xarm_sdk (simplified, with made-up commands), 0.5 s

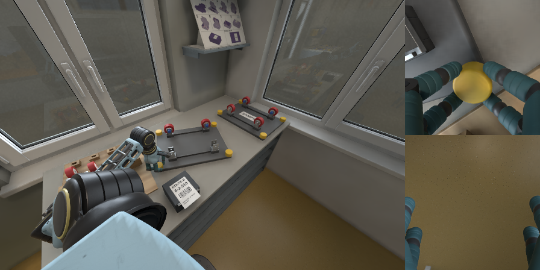R 173 -338 573, 1 0 -100, 99 16 1, 112, tips 19 -66 131, 19 66 131, -19 66 131, -19 -66 131. L 256 511 702, 11 6 -99, -83 -54 -13, 20, tips 19 18 130, 19 -18 130, -19 -18 130, -19 18 130. Base. Head 44 41. Camera 111 59 1267, 54 53 -65, 70 -72 0
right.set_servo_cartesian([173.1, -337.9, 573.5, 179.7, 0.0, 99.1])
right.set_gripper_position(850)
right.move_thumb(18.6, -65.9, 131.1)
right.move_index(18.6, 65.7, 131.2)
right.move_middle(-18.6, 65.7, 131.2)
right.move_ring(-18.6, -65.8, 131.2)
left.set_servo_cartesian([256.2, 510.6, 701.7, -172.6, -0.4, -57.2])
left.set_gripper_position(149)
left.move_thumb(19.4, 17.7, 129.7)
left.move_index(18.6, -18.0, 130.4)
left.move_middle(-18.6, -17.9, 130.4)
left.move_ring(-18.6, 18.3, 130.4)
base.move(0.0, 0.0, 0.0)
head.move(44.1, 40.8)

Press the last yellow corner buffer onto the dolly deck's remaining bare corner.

right.set_servo_cartesian([173.1, -337.7, 573.1, 179.7, 0.0, 99.1])
right.move_thumb(18.6, -65.8, 131.2)
right.move_ring(-18.6, -65.7, 131.2)
left.set_servo_cartesian([251.4, 516.8, 723.5, -172.6, -0.4, -53.6])
left.set_gripper_position(333)
left.move_thumb(18.4, 29.9, 130.7)
left.move_index(18.6, -30.8, 130.4)
left.move_middle(-18.6, -30.9, 130.5)
left.move_ring(-18.6, 31.8, 130.6)
base.move(0.1, 0.0, 0.0)
head.move(43.9, 40.9)
